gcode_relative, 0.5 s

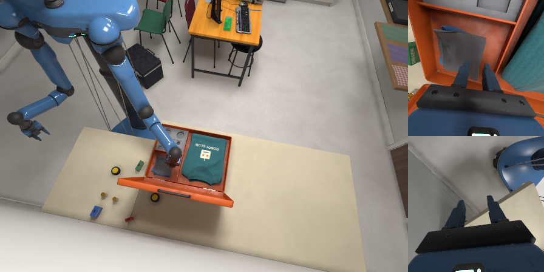R 413 -318 139, 0 0 -100, -87 50 0, 50. L 423 548 82, 1 -19 -98, 0 98 -19, 32. Base. Camera 793 766 1377, -43 -3 -90, -18 98 5

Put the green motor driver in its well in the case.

T2 G91 G1 X-15.0 Y-29.3 Z46.5 A7.2 B-2.9 C-2.2 S35.0
